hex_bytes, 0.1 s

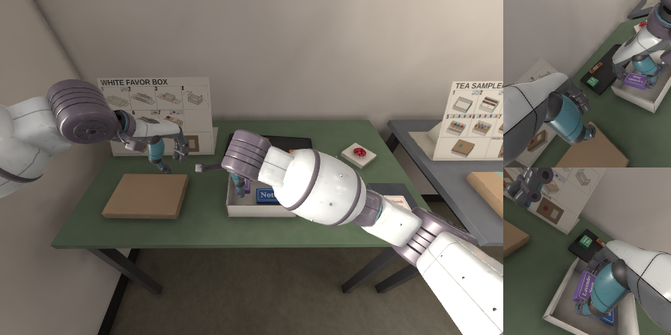R -31 510 417, 0 100 0, 0 0 100, 64, tips 22 15 153, 30 98 155, 6 100 154. L -221 418 412, 0 100 1, -44 1 -90, 31, tips 21 -33 153, 30 -84 154, 6 -84 155. Base. Head 0 47. Camera 1384, 0 73 68, 100 0 0

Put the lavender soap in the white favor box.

8087F88C2800800800966800800800800800800800800800800800800800800800BDD800800800800800800800800800800800800800800
